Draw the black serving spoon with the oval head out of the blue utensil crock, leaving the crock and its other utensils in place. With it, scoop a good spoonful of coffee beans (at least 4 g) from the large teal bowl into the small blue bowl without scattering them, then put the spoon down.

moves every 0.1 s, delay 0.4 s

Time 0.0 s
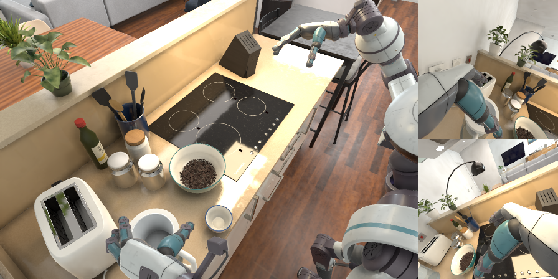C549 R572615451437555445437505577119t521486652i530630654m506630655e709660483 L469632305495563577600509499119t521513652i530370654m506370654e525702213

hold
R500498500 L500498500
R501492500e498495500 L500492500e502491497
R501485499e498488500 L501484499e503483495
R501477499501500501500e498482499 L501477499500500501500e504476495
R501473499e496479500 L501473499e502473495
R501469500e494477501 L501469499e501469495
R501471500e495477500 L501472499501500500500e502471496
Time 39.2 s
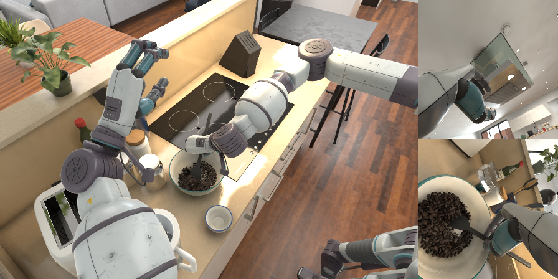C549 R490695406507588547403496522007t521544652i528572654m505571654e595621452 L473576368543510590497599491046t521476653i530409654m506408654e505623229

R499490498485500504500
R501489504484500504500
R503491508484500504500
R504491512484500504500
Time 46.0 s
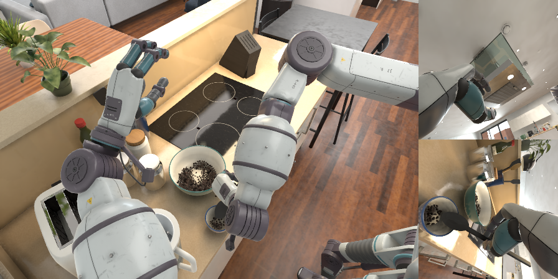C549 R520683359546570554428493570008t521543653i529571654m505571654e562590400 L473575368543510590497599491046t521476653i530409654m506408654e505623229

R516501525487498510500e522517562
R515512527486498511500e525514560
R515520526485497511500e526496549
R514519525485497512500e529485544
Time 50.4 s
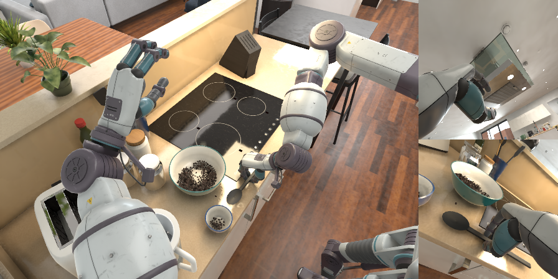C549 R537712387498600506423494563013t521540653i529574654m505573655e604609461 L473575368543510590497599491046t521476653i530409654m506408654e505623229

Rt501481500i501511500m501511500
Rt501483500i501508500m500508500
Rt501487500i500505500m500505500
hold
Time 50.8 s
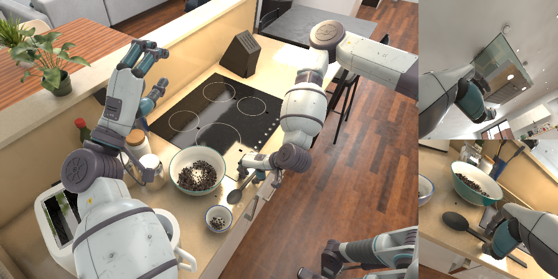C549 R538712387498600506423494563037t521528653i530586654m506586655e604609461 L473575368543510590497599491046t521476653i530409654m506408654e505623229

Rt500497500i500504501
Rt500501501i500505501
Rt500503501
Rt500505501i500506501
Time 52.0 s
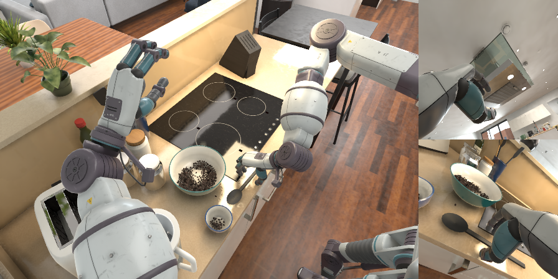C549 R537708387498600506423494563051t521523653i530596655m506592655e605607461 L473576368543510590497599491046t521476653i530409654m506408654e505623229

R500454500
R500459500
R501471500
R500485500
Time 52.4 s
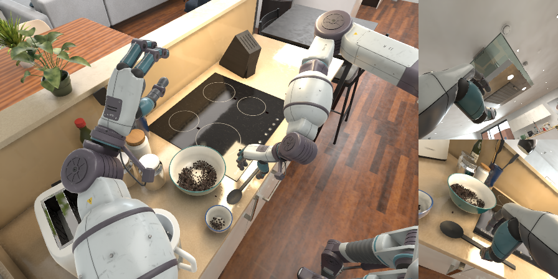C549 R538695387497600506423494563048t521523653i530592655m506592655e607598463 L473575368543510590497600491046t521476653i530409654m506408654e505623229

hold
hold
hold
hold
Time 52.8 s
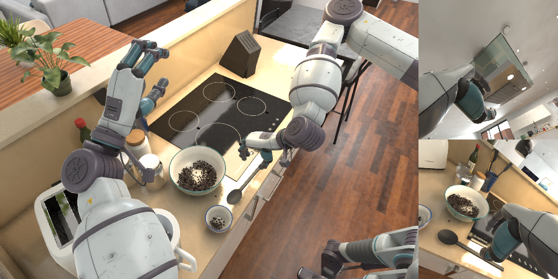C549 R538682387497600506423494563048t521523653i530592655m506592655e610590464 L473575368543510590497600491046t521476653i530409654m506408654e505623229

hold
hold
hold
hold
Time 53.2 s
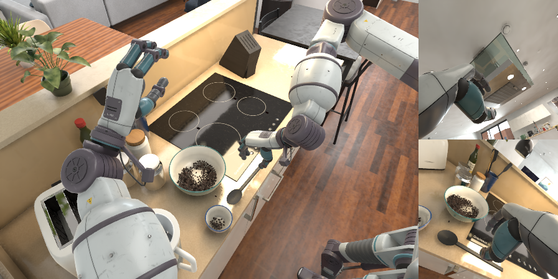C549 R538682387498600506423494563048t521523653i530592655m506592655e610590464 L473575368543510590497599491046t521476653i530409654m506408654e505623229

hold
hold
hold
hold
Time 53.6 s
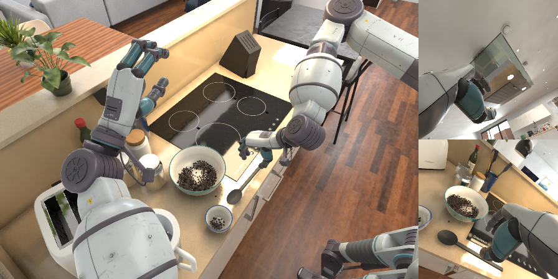C549 R538682387498600506423494563048t521523653i530592655m506592655e610590464 L473575368543510590497599491046t521476653i530409654m506408654e505623229

hold
hold
hold
hold
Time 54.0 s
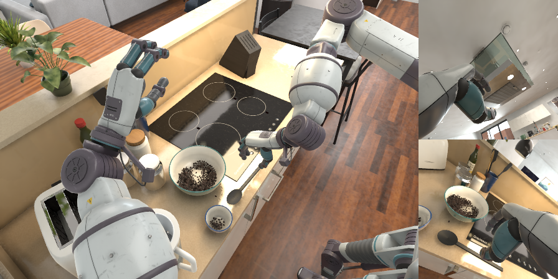C549 R538682387498600506423494563048t521523653i530592655m506592655e610590464 L473575368543510590497599491046t521476653i530409654m506408654e505623229

hold
hold
hold
hold
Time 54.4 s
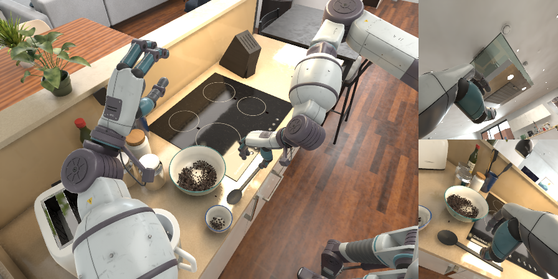C549 R538682387498600506423494563048t521523653i530592655m506592655e610590464 L473575368543510590497599491046t521476653i530409654m506408654e505623229

done
